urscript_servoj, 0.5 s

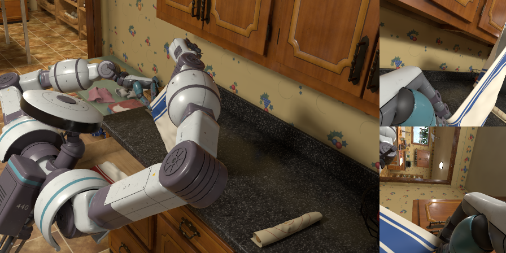R joints 19 129 56 121 69 -6 14, 628 -22 1444, 89 33 -30, -16 87 47, 0, tips 20 49 154, 30 63 155, 6 60 153. L joints -34 97 87 123 129 -39 26, 608 207 1155, -10 -78 -61, -93 29 -22, 0, tips 17 -51 153, 31 -61 154, 5 -62 155. Torso joints 300. Base. Camera -306 -1171 1957, 55 68 -47, 79 -60 6
servoj([0.3337, 2.2572, 0.9693, 2.1099, 1.2055, -0.1127, 0.2391]) # right
rq_move(255) # right
set_thumb([0.020, 0.049, 0.154]) # right
set_index([0.030, 0.063, 0.155]) # right
set_middle([0.006, 0.060, 0.153]) # right
servoj([-0.5857, 1.6979, 1.5175, 2.1402, 2.2584, -0.6788, 0.4539]) # left
rq_move(255) # left
set_thumb([0.017, -0.051, 0.153]) # left
set_index([0.031, -0.061, 0.154]) # left
set_middle([0.005, -0.062, 0.155]) # left
set_torso([0.300])
set_base([0.000, 0.000, 0.0000])

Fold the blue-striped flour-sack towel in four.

servoj([0.4381, 2.3268, 0.8965, 2.1246, 1.4621, -0.2676, 0.2290]) # right
set_thumb([0.025, 0.085, 0.138]) # right
set_index([0.028, 0.038, 0.143]) # right
set_middle([0.007, 0.051, 0.149]) # right
servoj([-0.5292, 1.6557, 1.5428, 2.1494, 2.1068, -0.7514, 0.4743]) # left
set_thumb([0.026, -0.083, 0.138]) # left
set_index([0.028, -0.039, 0.144]) # left
set_middle([0.007, -0.050, 0.148]) # left
set_torso([0.301])
set_base([0.000, 0.000, -0.0001])
